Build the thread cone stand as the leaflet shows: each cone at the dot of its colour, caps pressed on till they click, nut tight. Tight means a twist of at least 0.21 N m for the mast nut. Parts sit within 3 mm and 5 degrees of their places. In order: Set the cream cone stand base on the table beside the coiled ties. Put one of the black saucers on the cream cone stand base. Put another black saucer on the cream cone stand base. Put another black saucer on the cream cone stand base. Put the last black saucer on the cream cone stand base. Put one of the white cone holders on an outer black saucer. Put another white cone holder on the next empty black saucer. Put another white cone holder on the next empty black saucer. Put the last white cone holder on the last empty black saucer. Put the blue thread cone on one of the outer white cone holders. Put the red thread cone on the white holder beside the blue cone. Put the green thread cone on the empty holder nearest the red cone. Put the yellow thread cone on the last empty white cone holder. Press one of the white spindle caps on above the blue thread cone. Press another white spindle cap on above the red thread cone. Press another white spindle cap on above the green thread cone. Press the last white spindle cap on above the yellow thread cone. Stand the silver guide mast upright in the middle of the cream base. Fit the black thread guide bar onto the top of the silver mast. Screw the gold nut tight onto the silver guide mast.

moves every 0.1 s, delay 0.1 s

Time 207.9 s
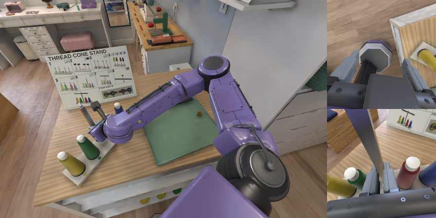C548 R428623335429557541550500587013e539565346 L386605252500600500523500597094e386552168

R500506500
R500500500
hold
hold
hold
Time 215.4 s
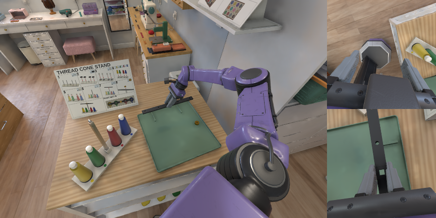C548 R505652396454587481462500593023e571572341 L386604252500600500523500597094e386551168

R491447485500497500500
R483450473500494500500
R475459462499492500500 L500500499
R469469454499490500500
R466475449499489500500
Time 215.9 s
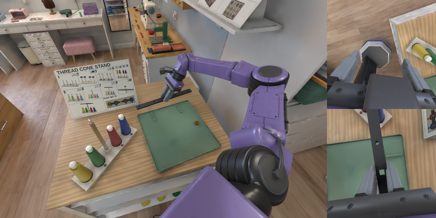C548 R499632387455587479456499590023e578568338 L386604252500600500523500597094e386551168

R464478448499489500500
R462479449499489500500
R461480450500488500500
R459480452500488500500
R457480454500488501500
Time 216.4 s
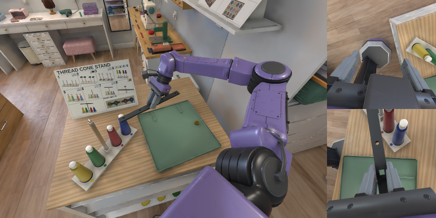C548 R483623365460587471441500581023e577564338 L386604252500600500523500597094e386551168

R455479456499488501500
R453479459499488501500
R451479462500488500500
R448480467500488500500
R445480471500489500500
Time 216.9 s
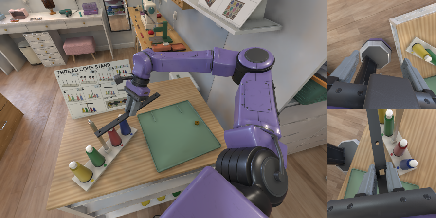C548 R463614346466587464427500569023e563557342 L386604252499600500523500597094e386551168

R443481476500489501500
R442480479500489501500
R441480481500488501500
R443482482500489501500
R456494487500492501500
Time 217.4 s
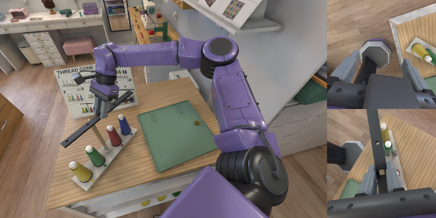C548 R438605336473587458416500555023e537550343 L386604252499600500523500597094e386551168

R472505492500495501500
R487508497
R496505500
hold
hold
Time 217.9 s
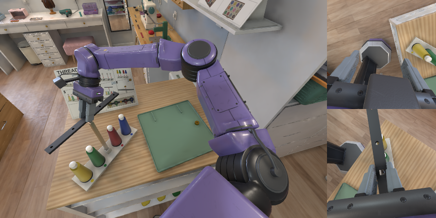C548 R428606333475587457413500549023e524551341 L386604252500600500523500597094e386551168

hold
hold
R500500500
R500501500
R500503501
R500505501
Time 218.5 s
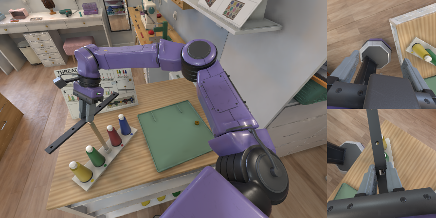C548 R428606333475587457413500549023e524551341 L386604252500600500523500597094e386551168

R499507501
R499507501
R499507501
R500507501
R500507500
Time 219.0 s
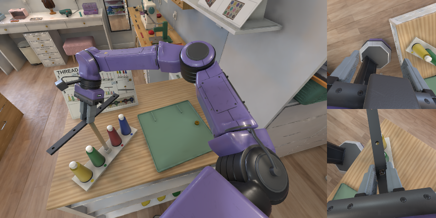C548 R428609333475587457413500549023e523552341 L386604252500600500523500597094e387551168

R500506500
R500506500
R500506500
R501506500
hold
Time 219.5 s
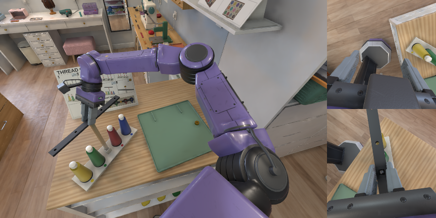C548 R427612334475587457413500549023e523554341 L386604252500600500523500597094e386552168

R500500500
hold
hold
hold
hold
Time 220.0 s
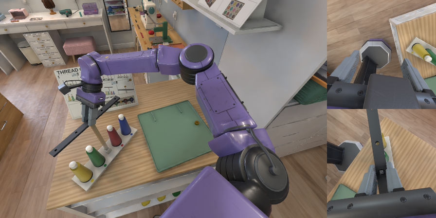C548 R427613334475587457413500549023e523554341 L386604252500600500523500597094e387552168

hold
R500500500500500500515
hold
hold
R503492503
R506479509
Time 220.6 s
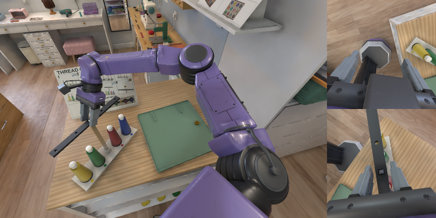C548 R427613334475587457413500549038e523554341 L386604252500600500523500597094e387551168

R516470517
R528468524502500499500
R542483526503500498500
R551504524504500497500
R556523520505500497500
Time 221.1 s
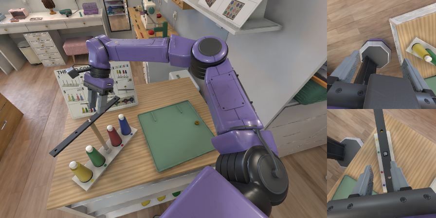C548 R438603342476588459413499550038e530550342 L386604252500600500523500597094e387552168

R557532519505500496500
R557535518505499496500
R557535518505499496500
R557535518506499496500
R557535518506500496503
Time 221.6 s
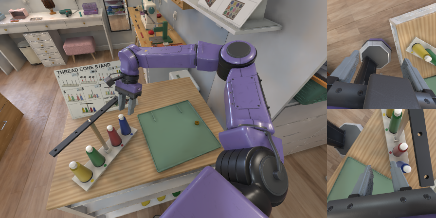C548 R463616351480592466413499549038e551553344 L386604252500600500523500597094e387552168

R557535518506500496500
R557535518506500496500
R557535518506500496500
R557535519506500496500
R558535519506500495500
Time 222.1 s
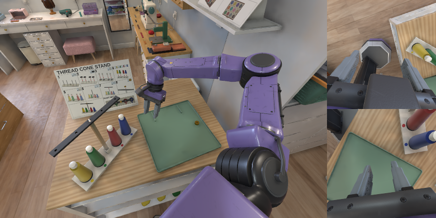C548 R488631359484595475413499550041e569560340 L386604252500600500523500597094e386552168

R558534519506500495500
R557534519507500495500
R557534519507499496500
R557535519507499496500
R557535519507500495503
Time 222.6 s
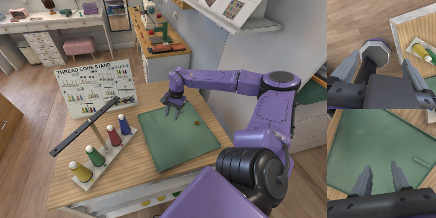C548 R513646368490598484413499549041e585570333 L386604252500600500523500597094e386552168

R557535519507500495500
R557534520507500495500
R558534520507500495500
R558534520507500495500
R551530518507500495500
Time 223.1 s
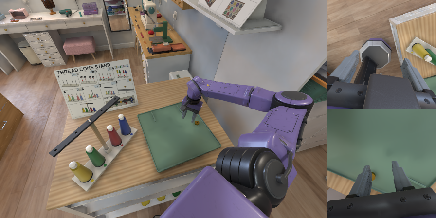C548 R537661376496600494413499549044e595580324 L386604252500600500523500597094e386552168

R540523514
R526515509504500497500
R514508505
hold
hold
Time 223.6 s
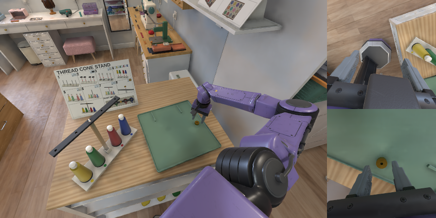C548 R551669381500600500413500549044e599584319 L386604252500600500523500597094e386552168

hold
R500510499
R499519499
R499524499
R500521500
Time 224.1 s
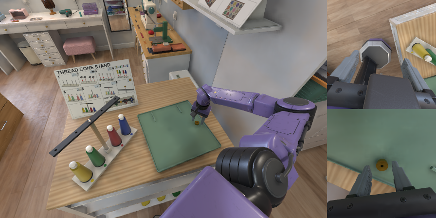C548 R551673381500600500413500549044e598583321 L386604252500600500523500597094e386552168

R500514500
hold
hold
hold
R499500500500500501460
R499500500500500500460
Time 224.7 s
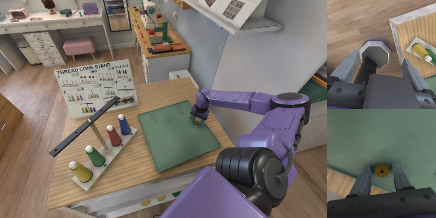C548 R551678381500600500413500549044e596581324 L386604252500600500523500597094e386552168

R500500500500500500460
R500500500500500500490
R500498500500500500490
R496487499500499500490
R490474496500497500500
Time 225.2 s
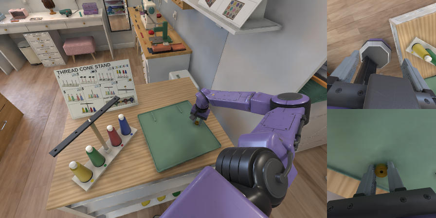C548 R551677381500600500413500549027e596581324 L386604252500600500523500597094e386551168

R476466490500494500500
R461464484500490500500
R449466481500488500500
R445467480500487500500
R444468479499486500500
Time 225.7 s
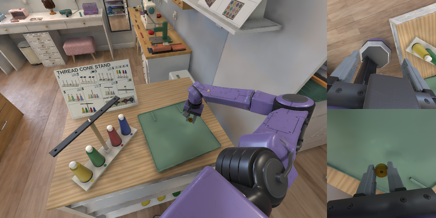C548 R536663376500600500408500538027e596582323 L386604252500600500523500597094e386551168

R445468479499486500500
R445468478499486500500
R445468478500486500500
R444468479500486501500
R444468479500487501500
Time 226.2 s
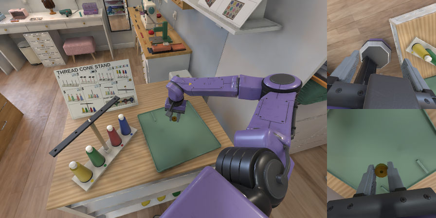C548 R512649366501600500402501518027e586571332 L386604252499600500523500597094e386551168

R444468479499487501500
R444467479499486500500
R444467479500486500500
R444468478500486501500
R444468479500486501500
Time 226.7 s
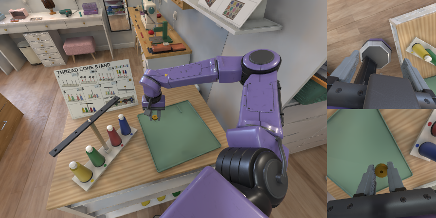C548 R488635357501600500400501497027e568557340 L386604252499600500523500597094e386551168

R444468479499486501500
R443467479499487501500
R444468479500487501500
R444468479500486501500
R444468479500486501500
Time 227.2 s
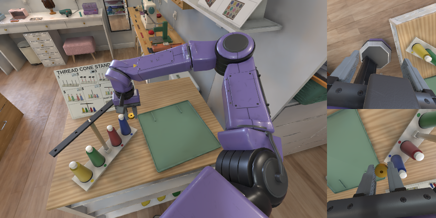C548 R463621348501600500403501477027e546547342 L386604252499600500523500597094e386551168

R444467479500486501500
R444468479500487501500
R445468479500487500500
R447471480500487500500
R459483484500490501500
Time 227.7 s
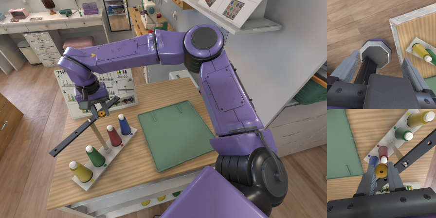C548 R438607338501600500410501457027e524541336 L386604252499600500523500597094e386551168

R473497489500493501500
R487504495
hold
R499501500
hold
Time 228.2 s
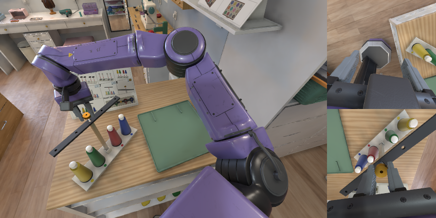C548 R429605335500600500414500450027e512541332 L386604252500600500523500597094e386551168

hold
hold
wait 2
R500502501
R500505501
R500507501
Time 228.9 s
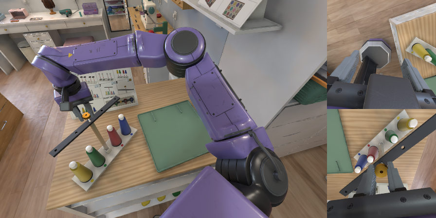C548 R429605335500600500414500450027e512541332 L386604252500600500523500597094e386552168

R500507501
R500507501
R500507500
R500507500
R500506500
